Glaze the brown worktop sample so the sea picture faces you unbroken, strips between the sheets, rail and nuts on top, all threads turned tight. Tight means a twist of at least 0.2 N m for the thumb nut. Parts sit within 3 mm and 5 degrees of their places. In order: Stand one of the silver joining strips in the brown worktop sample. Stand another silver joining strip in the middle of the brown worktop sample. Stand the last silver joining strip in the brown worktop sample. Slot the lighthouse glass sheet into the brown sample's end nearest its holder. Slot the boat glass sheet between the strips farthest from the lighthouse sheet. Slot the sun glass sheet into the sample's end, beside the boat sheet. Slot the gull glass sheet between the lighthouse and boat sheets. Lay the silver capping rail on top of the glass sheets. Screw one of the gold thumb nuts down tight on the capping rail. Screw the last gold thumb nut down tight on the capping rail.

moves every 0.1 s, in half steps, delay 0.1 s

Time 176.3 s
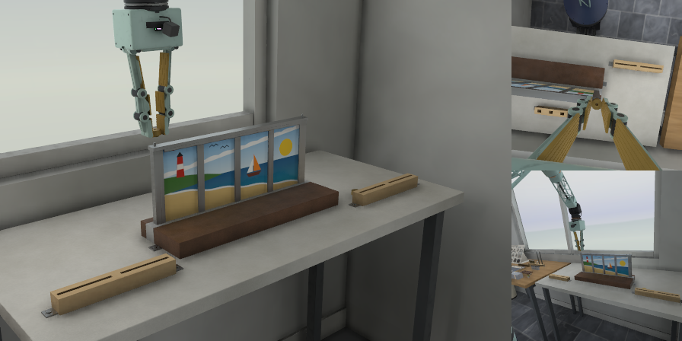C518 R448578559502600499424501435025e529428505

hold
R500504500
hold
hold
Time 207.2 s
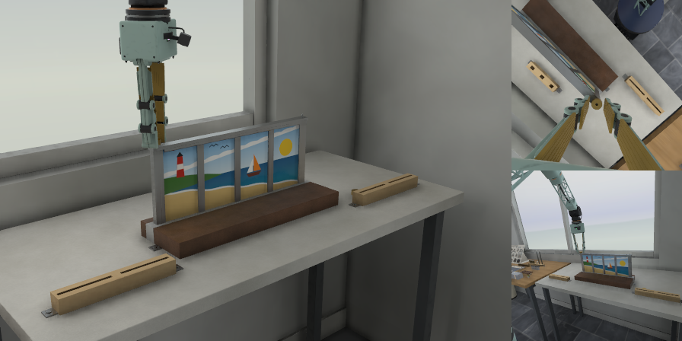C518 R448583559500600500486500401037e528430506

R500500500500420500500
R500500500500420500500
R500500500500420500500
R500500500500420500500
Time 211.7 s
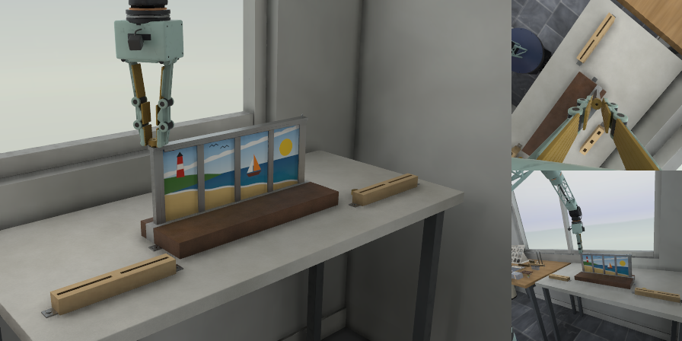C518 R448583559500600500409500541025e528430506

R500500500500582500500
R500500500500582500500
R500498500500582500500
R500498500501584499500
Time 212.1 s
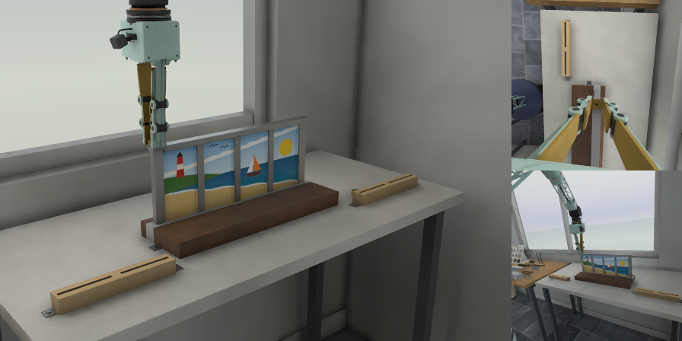C518 R448583559500600500449500586025e528430506

R500498500501584499500
R499498501500582500500
R499498501500582503500
R499498501501582501500
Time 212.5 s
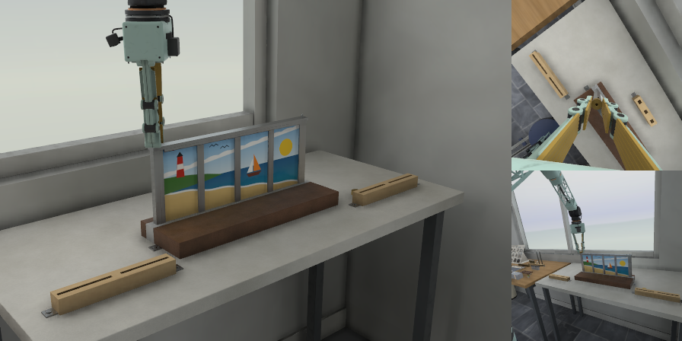C518 R448583559501600500510500600025e527430506

R499498501500582500500
R499498501500582500500
R499498501500584500500
R499498501500582500500
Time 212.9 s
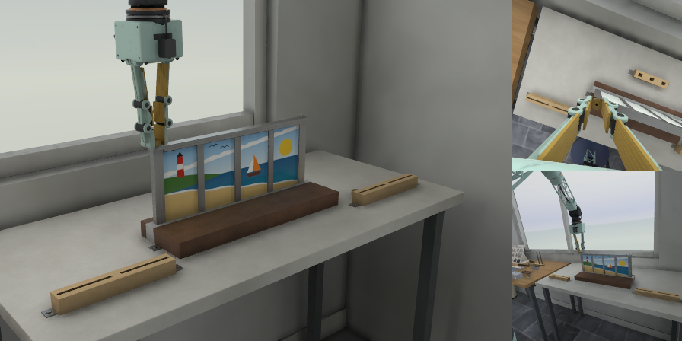C518 R448583559500600500566500575025e528430506

R499498501500582500500
R499498501501582501500
R499498501503582500500
R499498501501582499500
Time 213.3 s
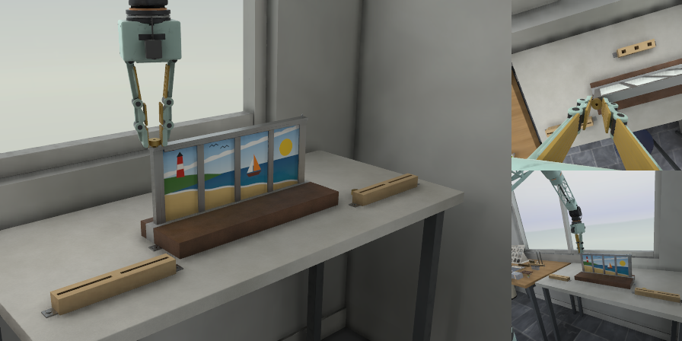C518 R448583559500600499597500523025e528430506

R499498501500582500500
R500498503500578500500
R500498503500570500500
R500498503500564500500
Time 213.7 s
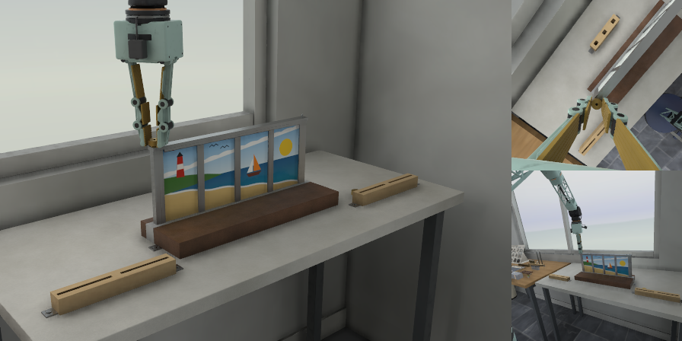C518 R448583559500600500593500463025e527430506

R500498500500558500500
R499498499500552500500
R499498499500550500500
R499498499500548500500
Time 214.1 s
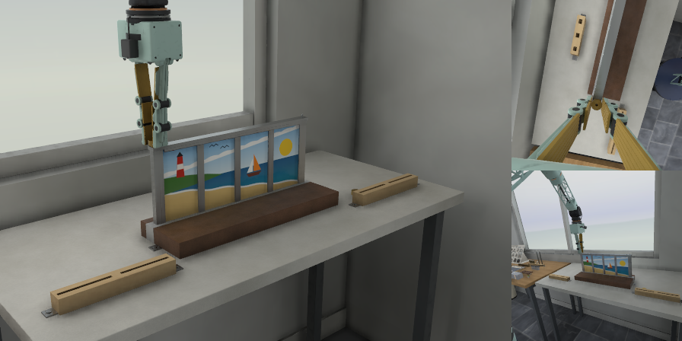C518 R448583559500600500569499428025e528430506

R500498500500544500500
R500498500500542500500
R500498500500538500500
R500498500500534500500
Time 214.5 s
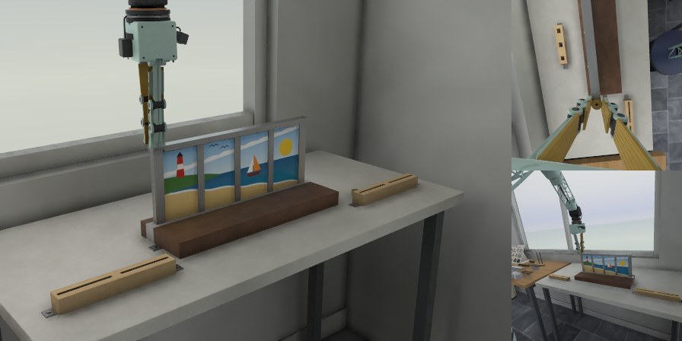C518 R448583559500600499542499409026e528430506

R500500500500528500500
R500500500500516500500
hold
hold
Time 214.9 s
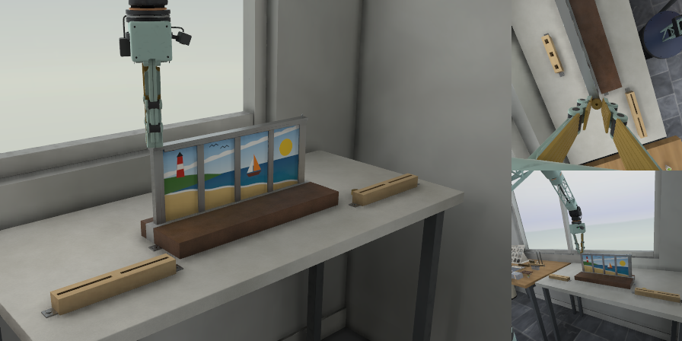C518 R448583559500600500524500403025e528430506

R500500500500502500515
hold
hold
hold
hold
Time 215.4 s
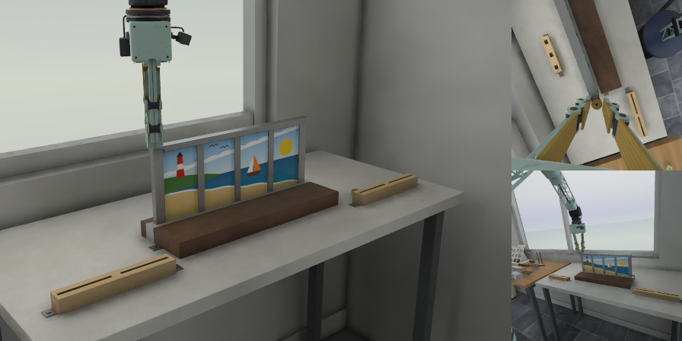C518 R448583559500600500523500403038e528430506

hold
R500498500
R501486501
R504472504500498500500
R519462512500490500500
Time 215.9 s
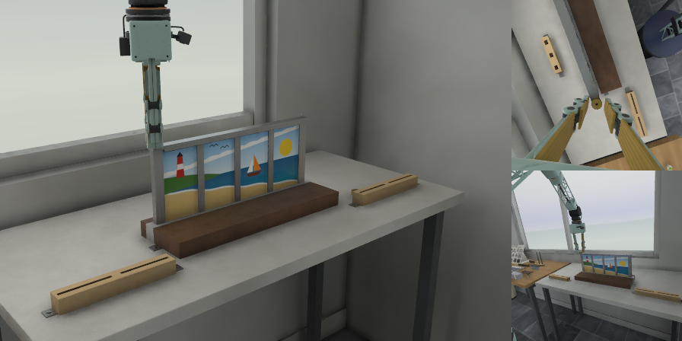C518 R448582559500600500523500403040e528429506

R537462522500482500500
R564476539500470500500
R586490550500460500500
R604500561499452499500
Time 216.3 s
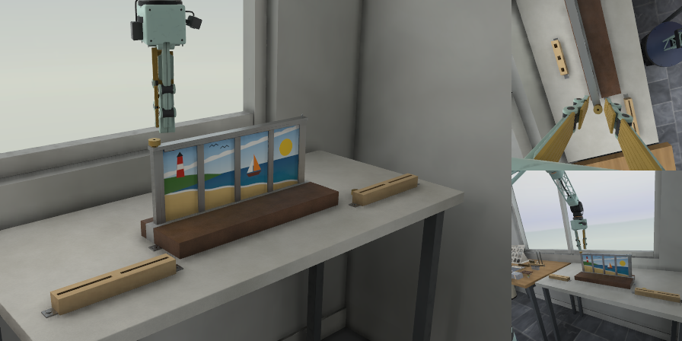C518 R455575564500600500536500407040e535423507

R613500569499446499500
R619498571500444497500
R619500571501444499500
R616500569501444499500
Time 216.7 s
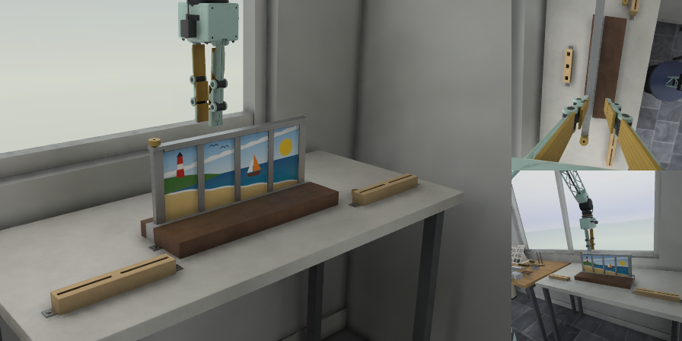C518 R479575578499600499569500427040e548418515

R617500570500444497500
R617500570501444496500
R616498572501446496500
R617498570503446497500
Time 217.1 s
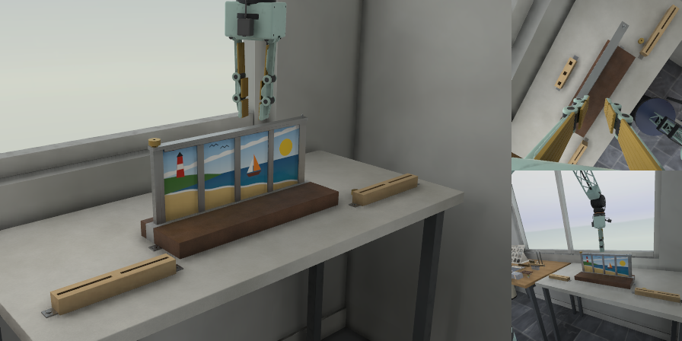C518 R504575593498600499592501462040e562414523

R616502572503444497500
R617500570503444497500
R616500572501444496500
R619500571501444496500
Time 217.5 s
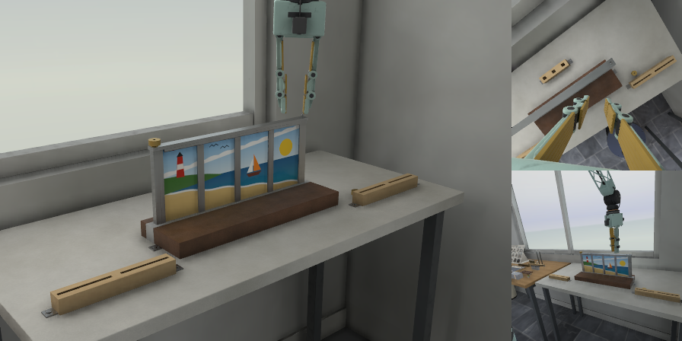C518 R529574608498600499600502503040e576413532

R616502572503446497500
R614504570503446497500
R610508566503448497500
R591528554503456497500
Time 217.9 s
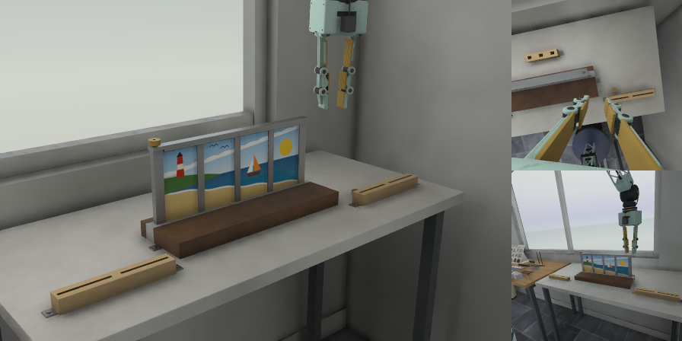C518 R555575624498600499590502543040e590415540

R569552543503466497500
R540586528503480497500
R521612513503490497500
R506630503
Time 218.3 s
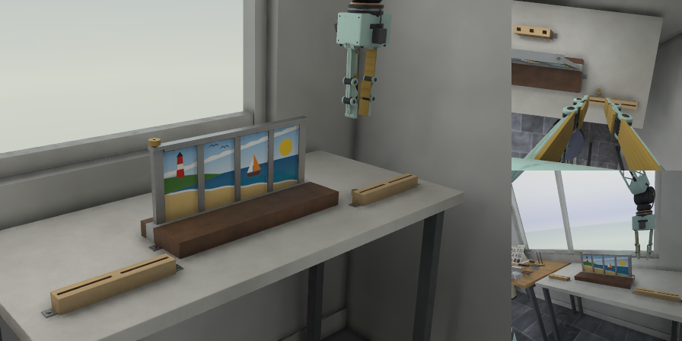C518 R570585633498600498576502565040e597422550

R500634500
R499624499
R497610497
R497584497
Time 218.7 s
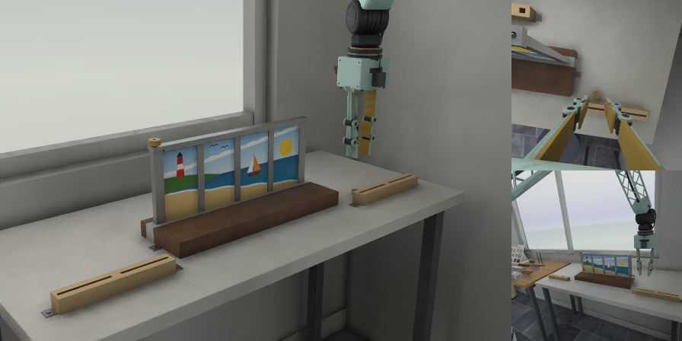C518 R572613634500600498575501566040e594437562

R497562497
R499536499
R499520499
hold
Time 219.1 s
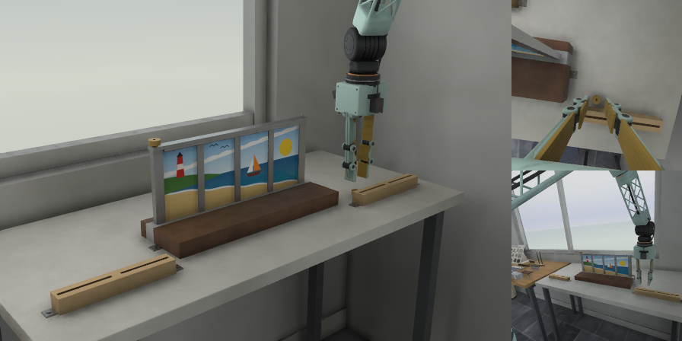C518 R571627633500600499575501566040e592446568

hold
hold
hold
hold
R500514500
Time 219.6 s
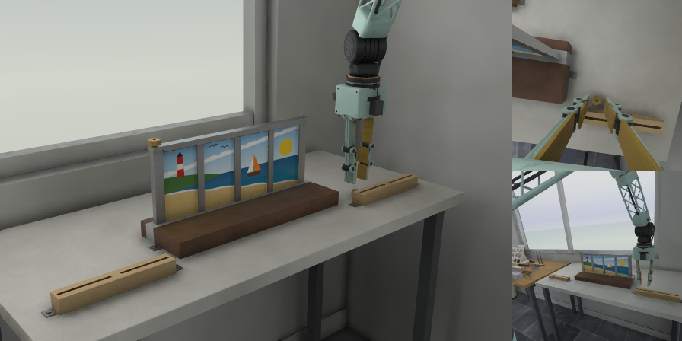C518 R571628633500600500575500566040e592447568

R501528499
R501542499
R501544499500500500494
R501534499
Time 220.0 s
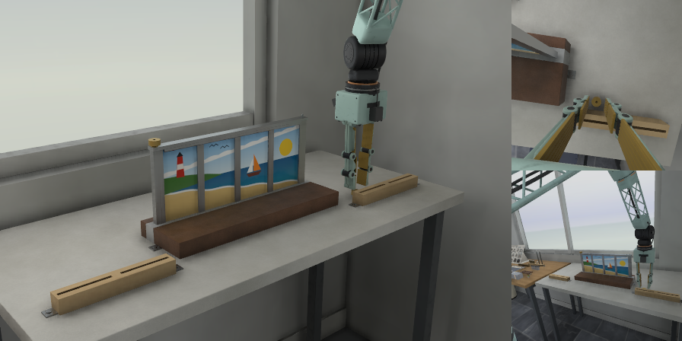C518 R571633633500600500575500566040e591450570

R500518500
R499506499
hold
hold
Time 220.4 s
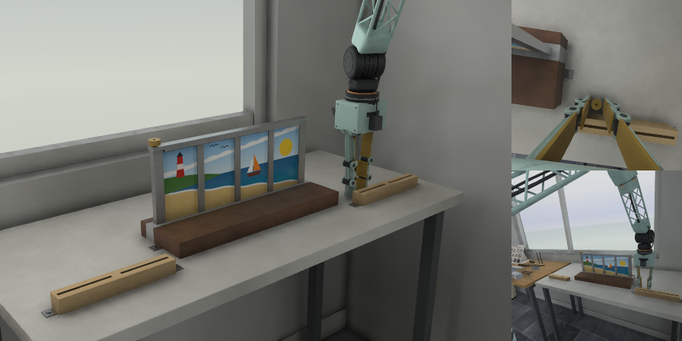C518 R571638633500600499575501566034e590454572

R500500500501500499466
hold
R500500500500500500500
hold
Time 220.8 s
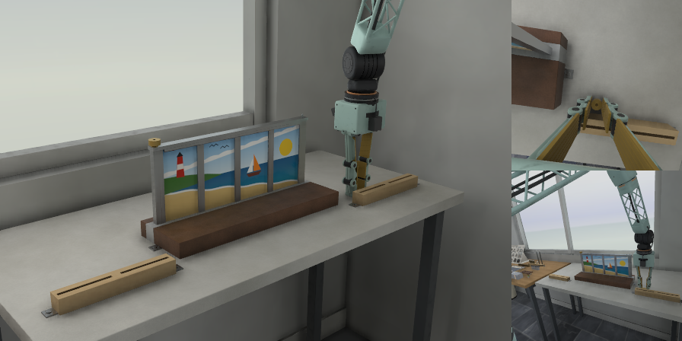C518 R571638633500600500575500566026e590454572

hold
hold
R500488500
R500472500
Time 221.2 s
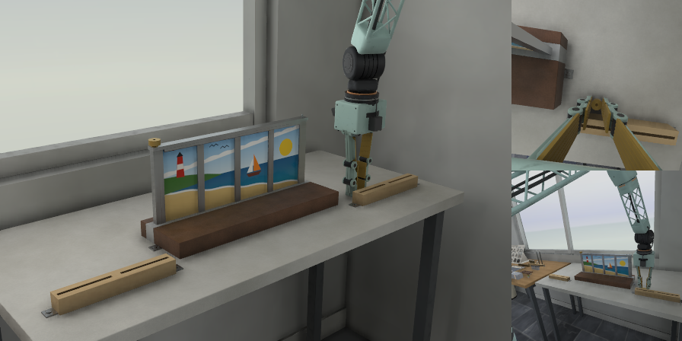C518 R571638633500600500575500566025e590454572

R500446500
R500424500
R500398500
R500382500
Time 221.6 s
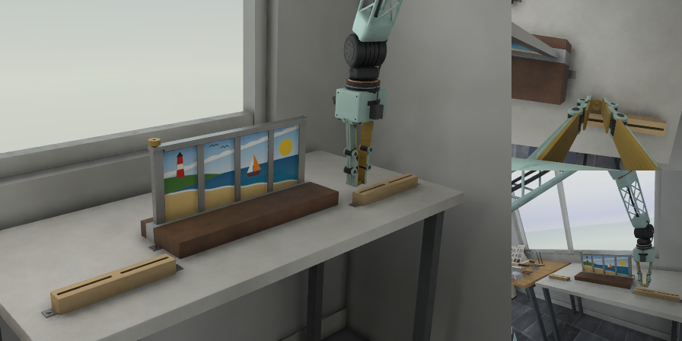C518 R571627633500600501575500566025e592446568

R500372500
R499368501
R496372502496494499500
R493378502496488499500
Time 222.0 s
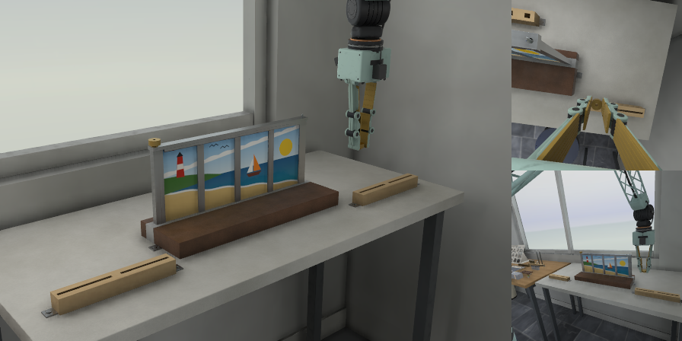C518 R571601633500600501575499566025e595429556

R487396502497476500500
R482418500499464499500
R475446501499452499500
R469468502499444499500
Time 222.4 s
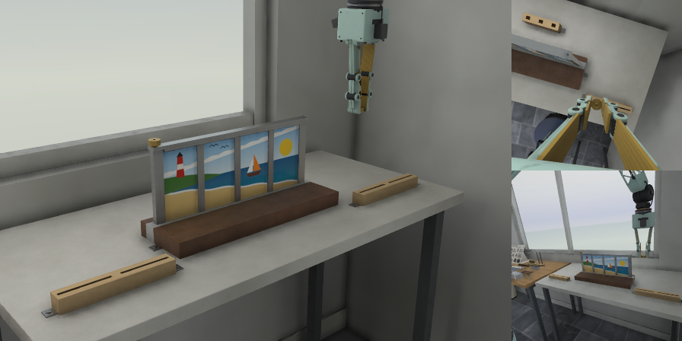C518 R569578633500600500563500578025e597418546

R468488503499438501500
R466498502499434501500
R465502501500434500500
R465500501501434501500
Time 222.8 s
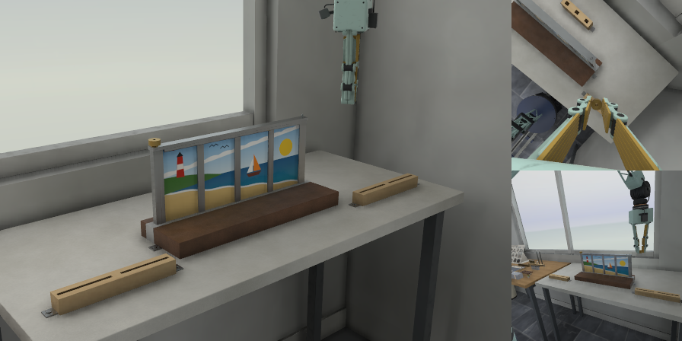C518 R562574633500600499522501598025e594418545

R467500500501436501500
R467500500500436503500
R466500499499434501500
R466500499500434500500
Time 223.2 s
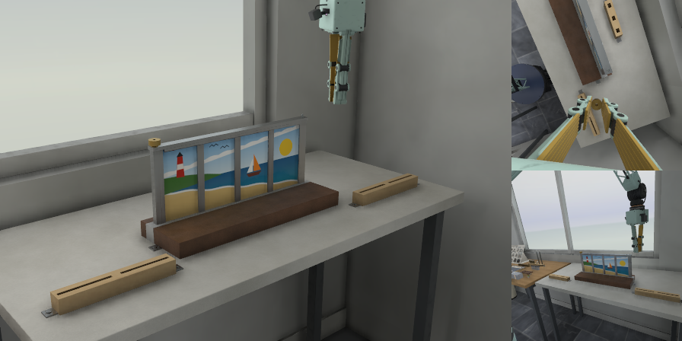C518 R555574633500600500473500596025e590419545

R466500502501434501500
R466500502501434501500
R466500499500434503500
R466500499500436503500
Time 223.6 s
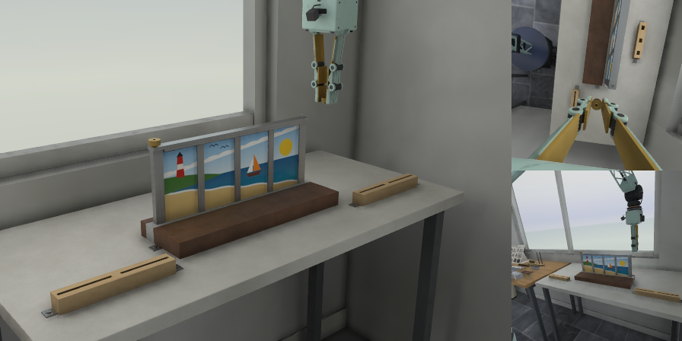C518 R547574633500600500430500571025e586421545

R467500500500436500500
R466500502500434500500
R465502501500436500500
R467500500501438501500
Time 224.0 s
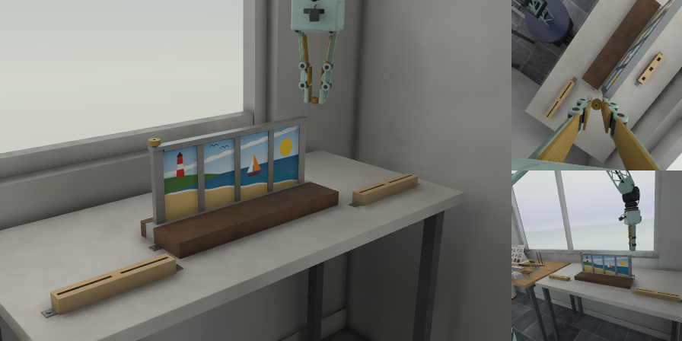C518 R540574633500600500404500529025e582423545

R473504500501446501500
R480508501501458501500
R486522501499472501500
R490530499499482501500
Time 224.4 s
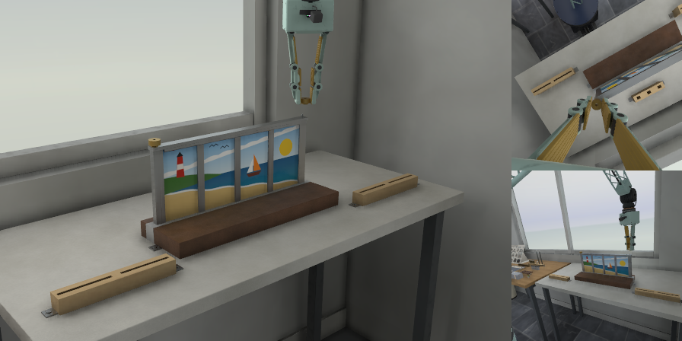C518 R534575634500600500401500489025e578425545

R494528500
R499516499501498501500
hold
hold
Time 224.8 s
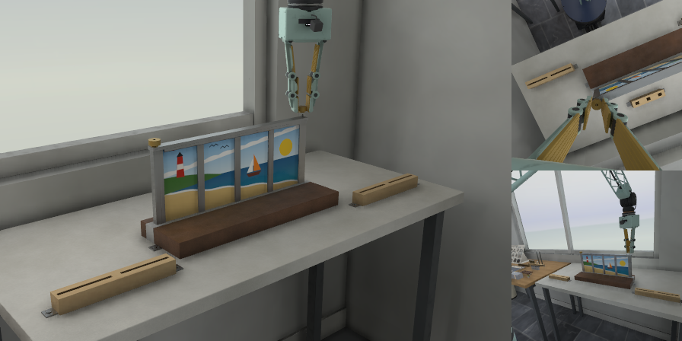C518 R533580633500600500402500481025e577428547

hold
hold
hold
R501502501
R503506500500498500500
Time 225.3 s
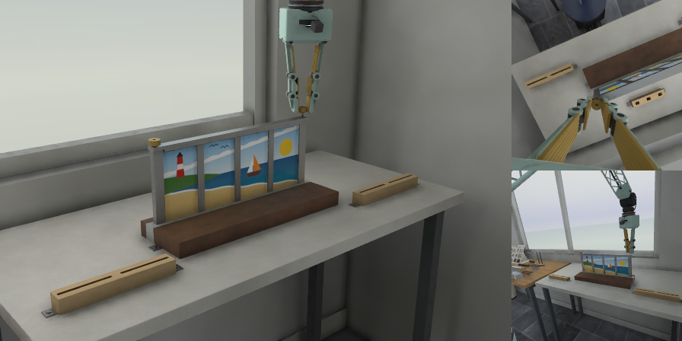C518 R533580633500600500402500481025e577427547

R503508500
R501508499
R500508500
R500510500
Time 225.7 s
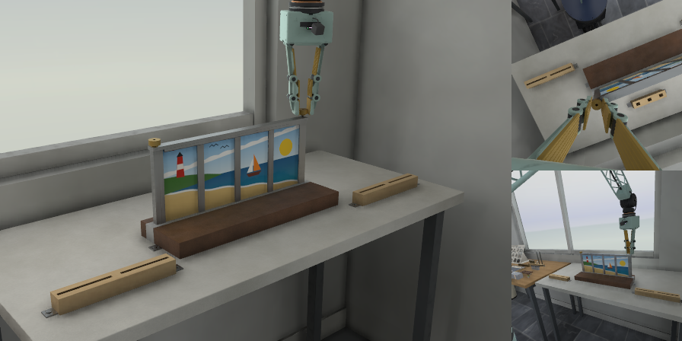C518 R533582633499600500402499480025e577428548

R500500500500500500500
hold
hold
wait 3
R501500501499518499506
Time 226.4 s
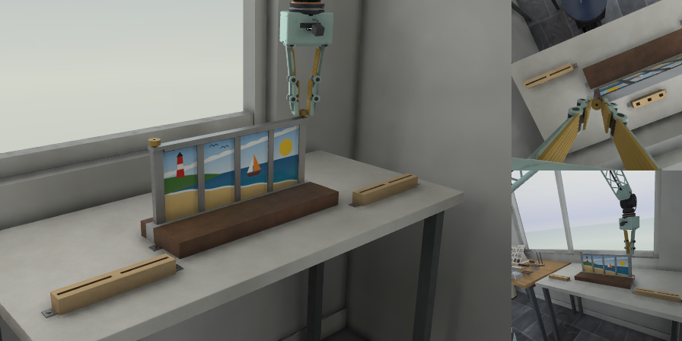C518 R533582633499600500402499480025e577428548

R501502501499540499500
R500502500501560499500
R500502500501572499500
R500502500500578500500
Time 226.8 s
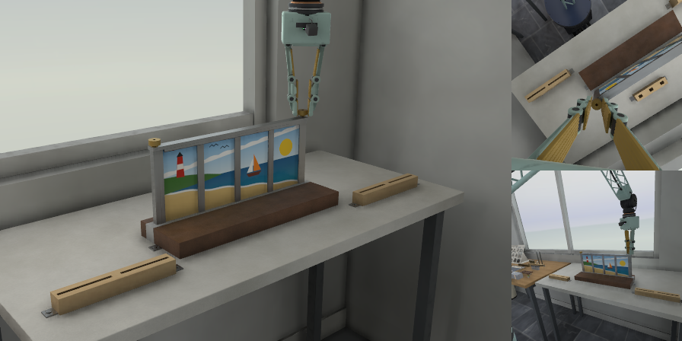C518 R533582633500600500400500507026e576429548

R501500501499580501500
R503500500500582500500
R503500500501580499500
R503500500499580499500
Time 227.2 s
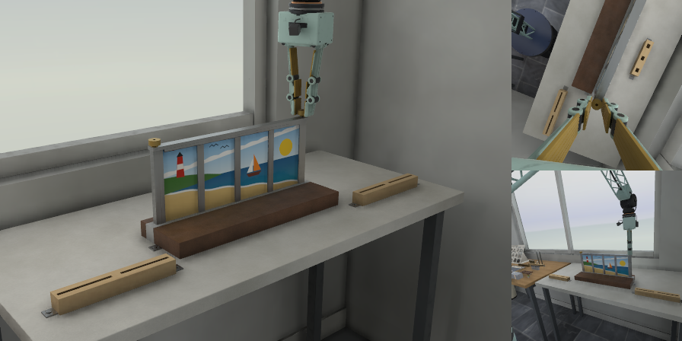C518 R533582633499600500422500562026e577428548

R503500500499580499500
R503500500500580500500
R501500499500580500500
R501500499500580500500
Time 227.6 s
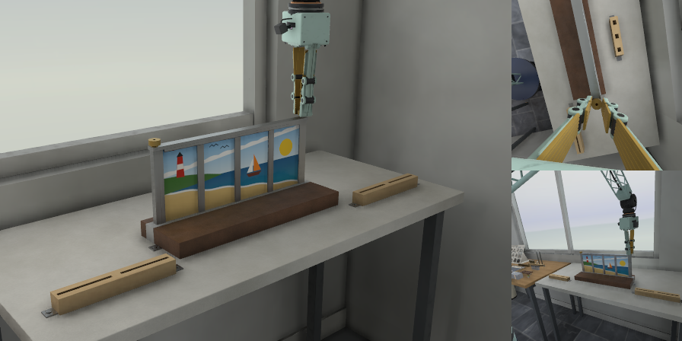C518 R533582633500600500471500596025e576428548

R500500500499580499500
R500500500499580499500
R500500500500580500500
R501500499500580500500
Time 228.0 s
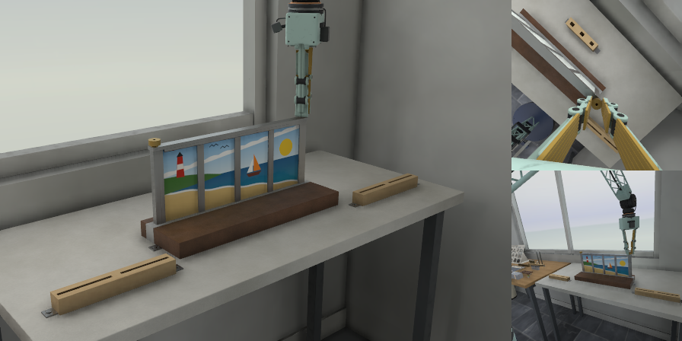C518 R533582633500600500530500595025e576429548

R500500500500580500500
R500500500500580500500
R500500500500580500500
R500500500500580500500
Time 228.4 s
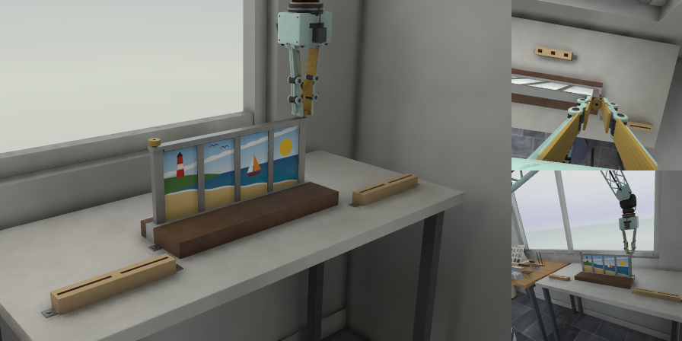C518 R533582633500600500579500561025e576429548

R500500500500580500500
R501500499500580500500
R501500501500580500500
R500500500500580500500
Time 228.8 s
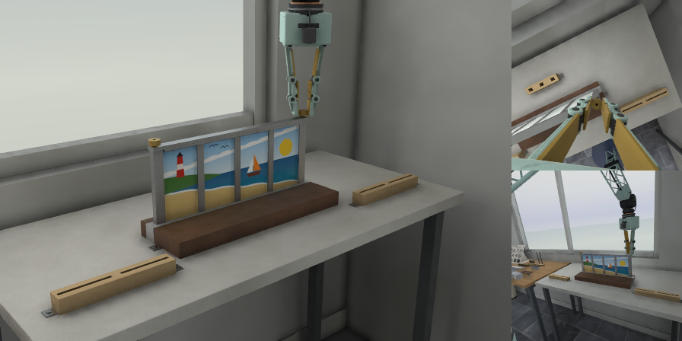C518 R533582633500600500600500506025e576428548

R501500499500580500500
R501500499500580500500
R503500500500580500500
R503500500500580500500
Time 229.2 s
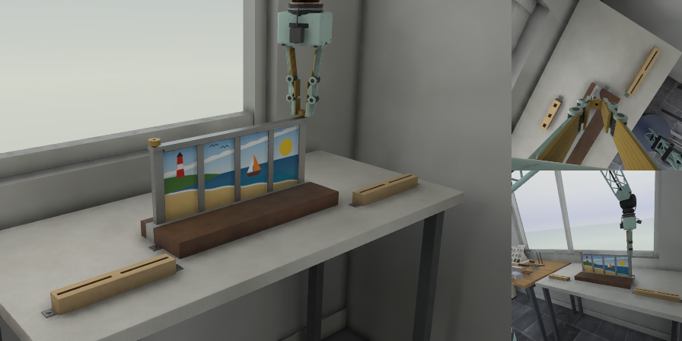C518 R533582633500600500585500448025e576429548

R503500500500580500500
R501500499500580500500
R501500499500580500500
R501500499500580500500
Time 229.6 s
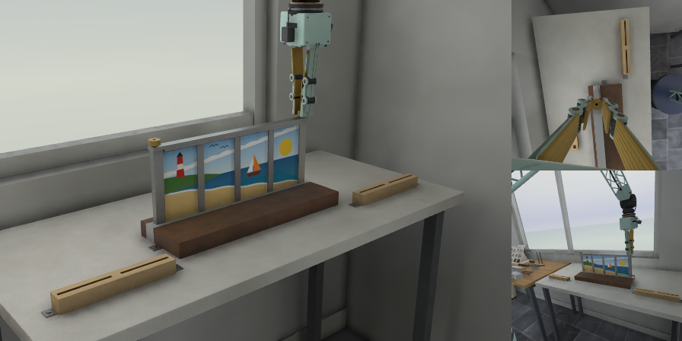C518 R533582633500600500541500409025e576429548

R503500500500580500500
R503500500500580500500
R503500500500580500500
R501500499500580500500
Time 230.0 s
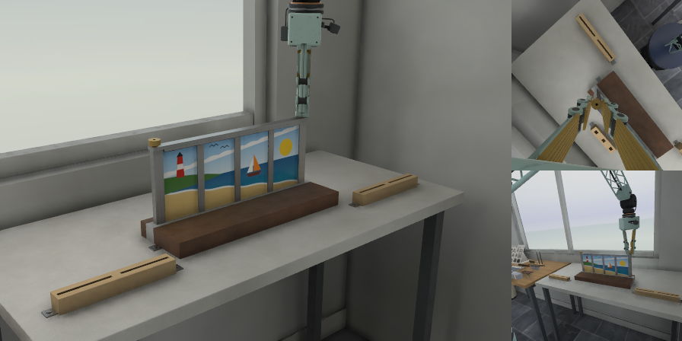C518 R533582634500600500481500402025e576429548

R501500499499576499500
R501500499499564499500
R501500499499550499511
R501500499500528500500
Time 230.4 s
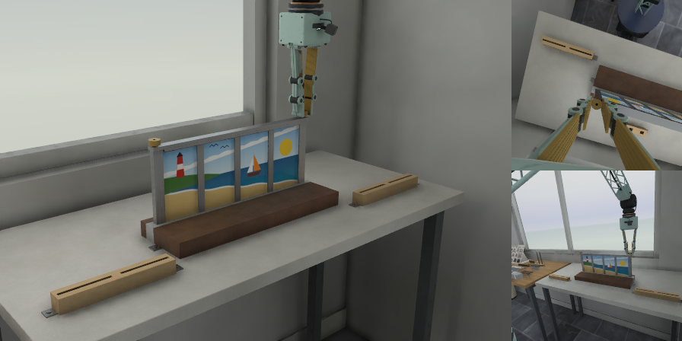C518 R533582634500600500432500426025e576429548

R501500499500506500500
R500498500500482500500
R500500500500462500500
R500500500500440500500
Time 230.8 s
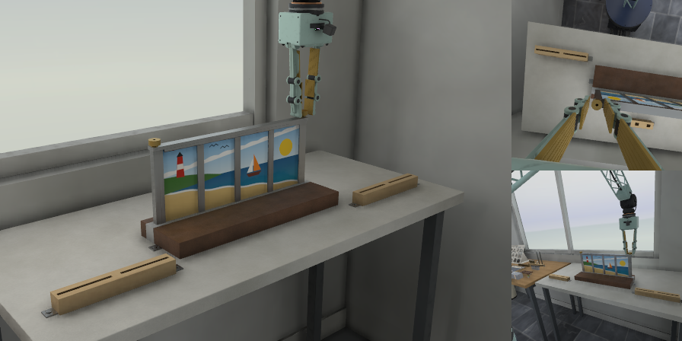C518 R533582633500600500427500431037e576429548

R500500500500426500500
R500500500500420500500
R500500500500418500500
R500500500500420500500
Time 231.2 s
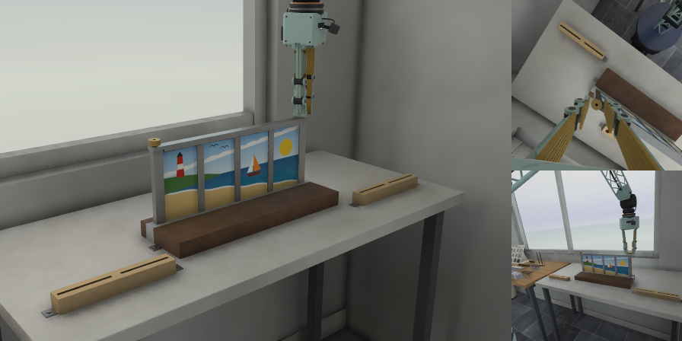C518 R533582633500600500470500405037e576429548

R500500500500420500500
R500500500500420500500
R500500500500420500500
R500500500500420500500
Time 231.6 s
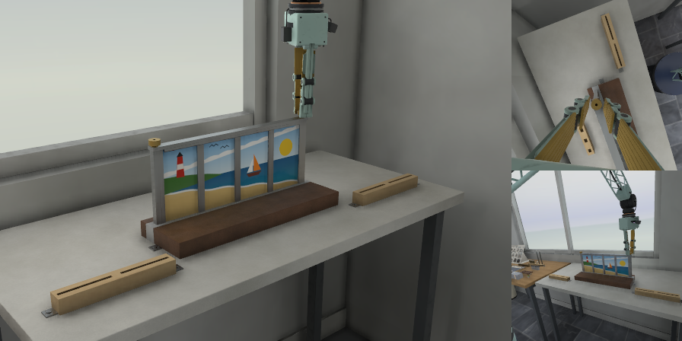C518 R533582633500600500530500405037e576429548

R500500500500420500500
R500500500500418500500
R500500500500418500500
R500500500500420500500
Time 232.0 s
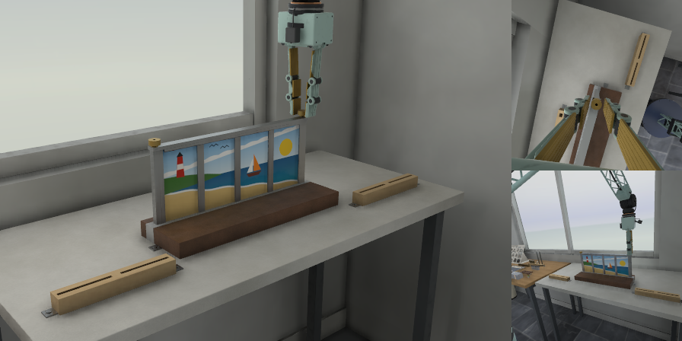C518 R533582633500600500579500439037e576428548

R500500500500420500500
R500500500500420500500
R500500500500420500500
R500500500500420500500
